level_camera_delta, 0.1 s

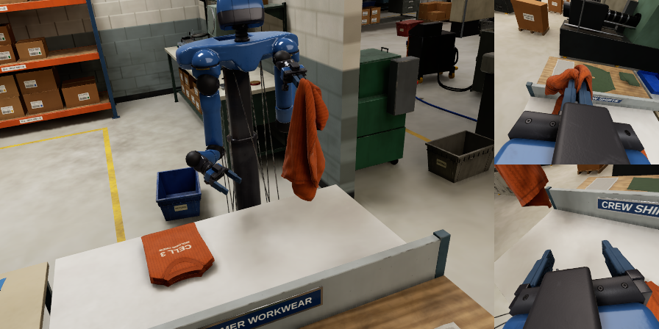R -139 893 1588, 77 42 -48, -54 3 -84, 94. L 184 467 1585, 29 31 -91, -95 0 -31, 9. Base. Camera 2022, -4 45 89, 100 8 0

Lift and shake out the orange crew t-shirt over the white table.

R522521511497495495500 L489511509499501499496 B500500500
